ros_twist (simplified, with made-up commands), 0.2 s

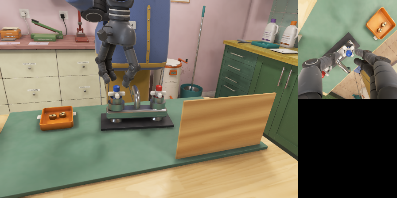R 706 -187 179, -2 -2 -100, -75 -67 3, 42, tips 0 -33 177, 15 31 178, -15 31 178. Base. Camera 1365 -271 410, -88 26 -41, 25 97 6

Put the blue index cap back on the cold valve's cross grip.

twist: {linear: {x: -0.003, y: 0.000, z: 0.182}, angular: {x: 0.00, y: 0.00, z: 0.00}}
gripper: {position: 0.059}
thumb: {thumb_x: 0.000, thumb_y: -0.008, thumb_z: 0.001}
index: {index_x: 0.000, index_y: 0.011, index_z: 0.000}
middle: {middle_x: 0.000, middle_y: 0.008, middle_z: 0.002}
cmd_vel: {linear: {x: 0.000, y: 0.000}, angular: {z: 0.00}}
